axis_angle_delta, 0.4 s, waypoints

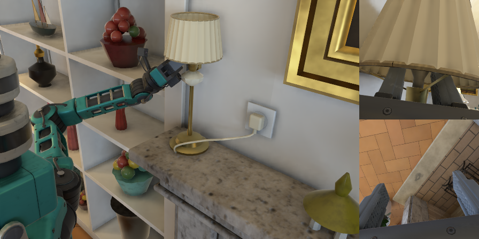R 483 -226 1116, 0 0 -100, 0 100 0, 94. L 362 489 1435, 69 -26 67, -35 -94 0, 38. Camera 297 -349 1659, 4 89 -46, 100 -3 2

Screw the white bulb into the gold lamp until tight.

right position: 0.0 0.0 0.0
left position: -4.5 1.1 -4.2; rotation: -0.01 0.01 1.00 5.0
